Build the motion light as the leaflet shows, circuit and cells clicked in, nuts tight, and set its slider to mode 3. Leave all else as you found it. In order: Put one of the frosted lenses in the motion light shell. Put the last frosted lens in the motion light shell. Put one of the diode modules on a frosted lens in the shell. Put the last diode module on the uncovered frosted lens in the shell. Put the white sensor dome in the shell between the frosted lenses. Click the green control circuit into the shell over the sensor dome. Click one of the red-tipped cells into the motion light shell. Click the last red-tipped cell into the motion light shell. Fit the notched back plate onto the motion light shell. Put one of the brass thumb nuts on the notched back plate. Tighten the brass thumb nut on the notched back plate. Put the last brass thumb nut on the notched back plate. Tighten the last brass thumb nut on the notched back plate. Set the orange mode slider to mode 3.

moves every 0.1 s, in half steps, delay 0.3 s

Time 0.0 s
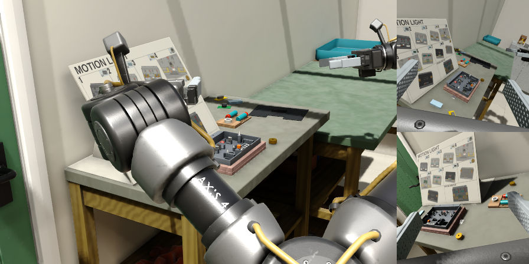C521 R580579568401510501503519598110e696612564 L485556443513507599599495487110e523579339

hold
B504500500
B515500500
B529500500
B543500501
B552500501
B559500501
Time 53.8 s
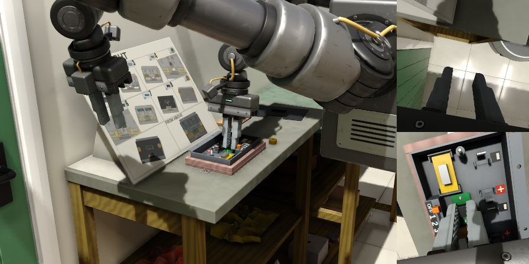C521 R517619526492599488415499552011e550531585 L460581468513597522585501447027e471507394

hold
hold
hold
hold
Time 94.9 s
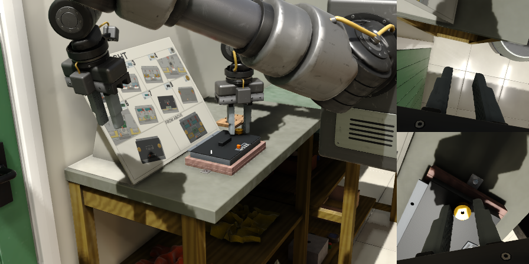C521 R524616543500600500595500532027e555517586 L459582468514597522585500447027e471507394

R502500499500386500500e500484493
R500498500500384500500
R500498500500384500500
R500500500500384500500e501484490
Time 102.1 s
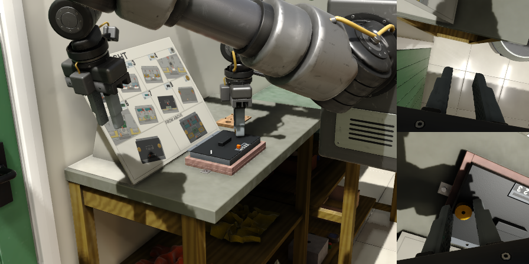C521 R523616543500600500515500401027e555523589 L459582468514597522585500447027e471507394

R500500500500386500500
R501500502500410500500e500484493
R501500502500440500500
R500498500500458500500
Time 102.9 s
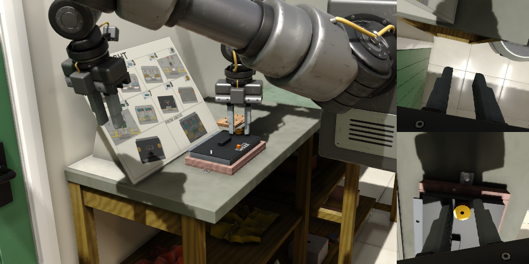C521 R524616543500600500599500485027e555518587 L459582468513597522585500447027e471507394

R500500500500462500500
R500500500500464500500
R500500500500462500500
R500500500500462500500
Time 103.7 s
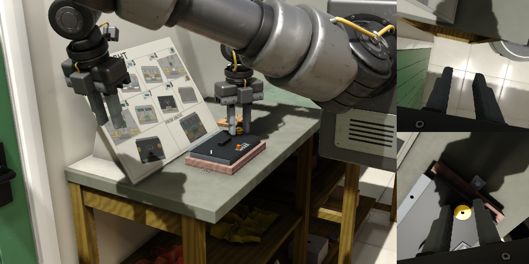C521 R523616543500600500592500539027e555517586 L459582468514597522585500447027e471507394

R501500502500386500500
R501500502500384500500e500480488
R500500500500384500500
R500498500500386500500
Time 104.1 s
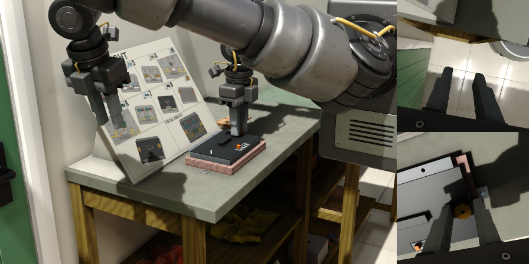C521 R524616543500600500549500587027e555514585 L459582468514597522585500447027e471507394

R502500499498386501500
R500500500498386501500e502484492
R501500502500386500500
R500498500500384500500
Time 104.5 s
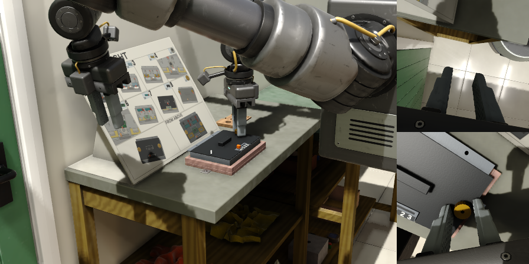C521 R524616543501600500468500595027e555511582 L459582468514597522585500447027e471507394

R500500500500384500500
R500500500500386500500e499484487
R500500500500386500500
R502500499500384500500
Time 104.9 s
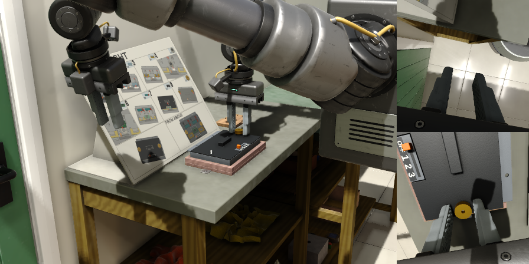C521 R524616543500600500408500540027e555508580 L459582468514597522585500447027e471507394

R502500499500386500500e501484486
R500498500500386500500
R500498500500388500500
R500500500500422500500
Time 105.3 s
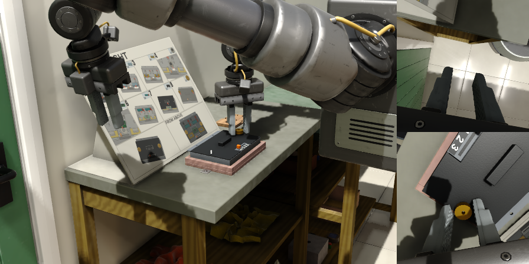C521 R524616542500600500409500460027e555505578 L459582468514597522585500447027e471507394

R500500500500466500500
hold
hold
R500500500500502500488
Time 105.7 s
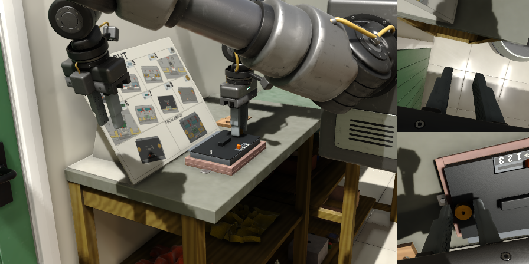C521 R524616542500600500452500412027e555503575 L459582468514597522585500447027e471507394

hold
hold
hold
R501500502500502500500
R501500502500536500495e501500502
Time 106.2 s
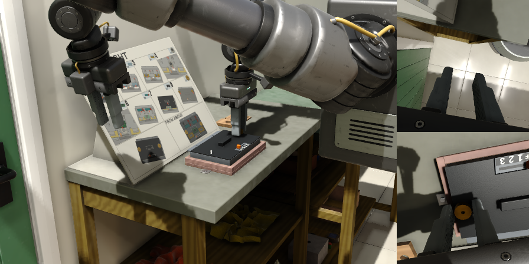C521 R523616542500600500452500412020e555503575 L459582468514597522585500447027e471507394

R501500502500582500500
R500500500500608500500
R500500500500614500500
R500500500500616500500e501512513
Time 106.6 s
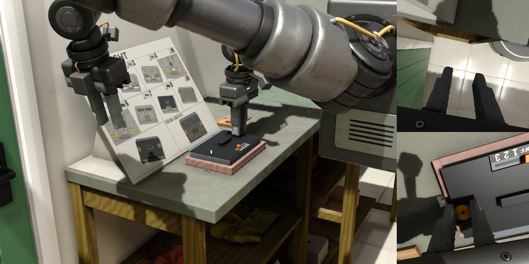C521 R524616543500600500437500422019e555503575 L459582468514597522585500447027e471507394

R500500500500616500500
R500500500500616500500
R500500500500614500500e500512512
R500500500500614500500
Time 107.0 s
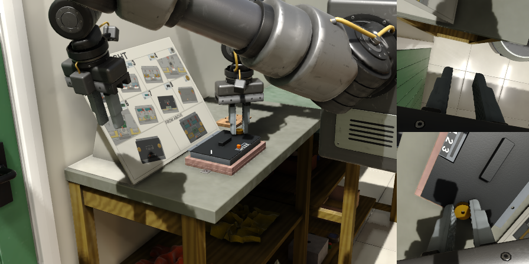C521 R524616543500600500400500493019e555506578 L459582468514597522585500447027e471507394

R502500499500614500500
R502500499500616500500e501516513
R500500500500616500500
R500500500500616500500e501512509
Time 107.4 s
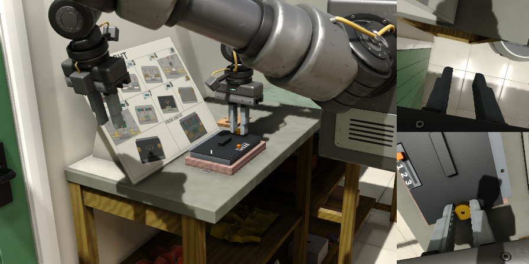C521 R523616543500600500427500568019e555509581 L459582468513597522585500447027e471507394

R500500500500616500500
R500500500500614500500
R500500500500614500500e501512509
R500500500500616500500
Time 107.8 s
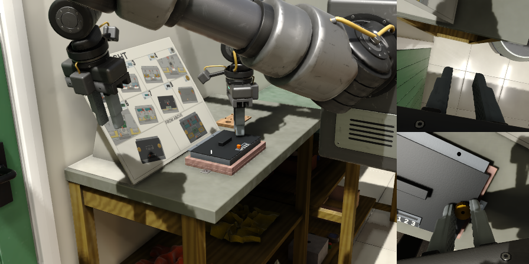C521 R524616543500600500502500600019e555512583 L459582468514597522585500447027e471507394

R502500499500614500500
R502500499500616500500
R500500500500614500500e500514507
R500500500500590500500
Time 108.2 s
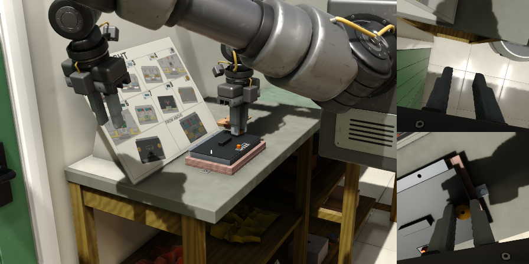C521 R524616543500600500575500567019e555515585 L459582468513597522585500447027e471507394

R500500500500562500500
R500500500500544500500
R500500500500538500500
R500500500500538500500
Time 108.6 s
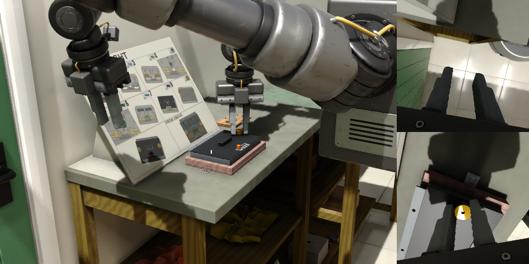C521 R524616543500600500600500501019e555518587 L459582468513597522585500447027e471507394

R500500500500538500500e500500500
R500500500500538500500
R500500500500538500500
R500500500500538500500
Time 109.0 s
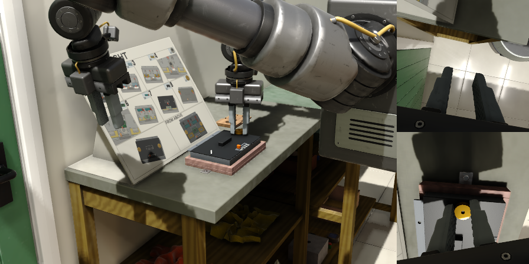C521 R524616543500600500596500473019e555519588 L459582468514597522585500447027e471507394

R500500500500536500500
R500500500500536500500
R500500500500488500500
hold
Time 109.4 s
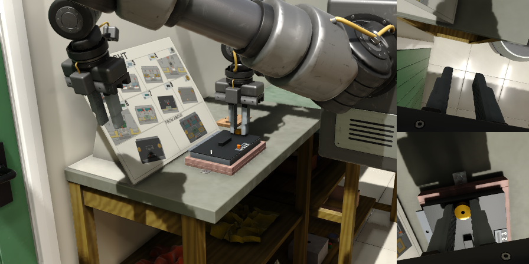C521 R524616543500600500585500448019e555520588 L459582468514597522585500447027e471507394

hold
hold
hold
R500500500500500500490
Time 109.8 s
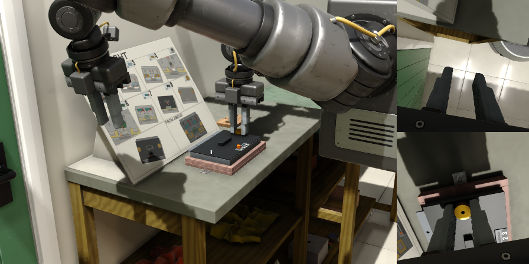C521 R524616543500600500586500449019e555521588 L459582468513597522585500447027e471507394

hold
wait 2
R500500500500510500500
R500500500500532500500
R500500500500550500500
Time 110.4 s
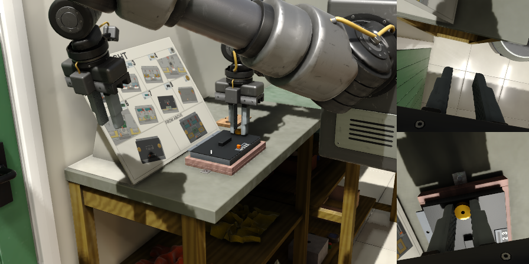C521 R524616543500600500586500449019e555521588 L459582468514597522585500447027e471507394

R500500500500558500500e500500500
R500500500500548500500
R500500500500524500500
hold
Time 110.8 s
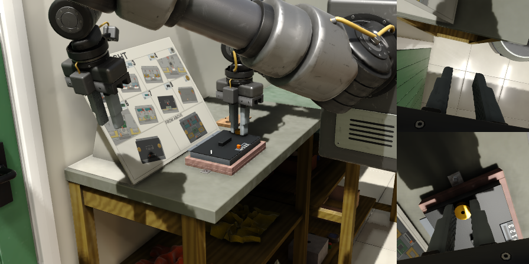C521 R524616543500600500571500429019e555522589 L459582468514597522585500447027e471507394

hold
R500500500500512500500
R500500500500526500500
R500500500500532500500
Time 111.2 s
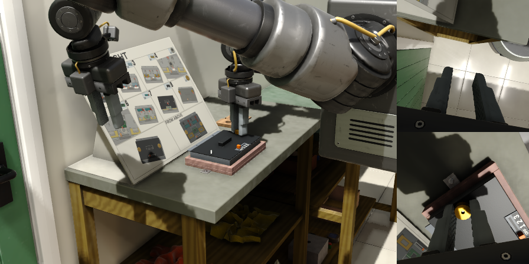C521 R524616543500600500558500419019e555521588 L459582468514597522585500447027e471507394

R500500500500530500500
R500500500500518500500
hold
hold
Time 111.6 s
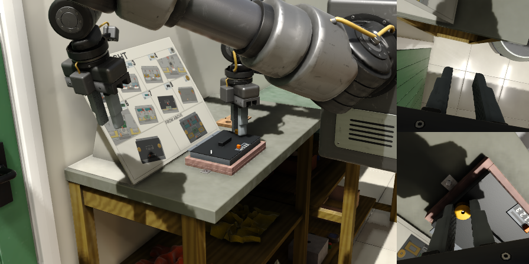C521 R524616543500600500546500411019e555522589 L459582468514597522585500447027e471507394

R500500500500512500500
R500500500500526500500
R500500500500532500500
R500500500500528500500
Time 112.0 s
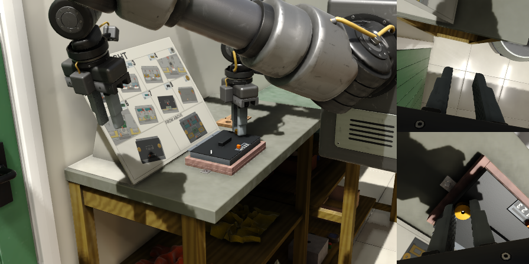C521 R524616543500600500538500408019e555523589 L459582468513597522585500447027e471507394

R500500500500518500500
hold
hold
R500500500500512500500
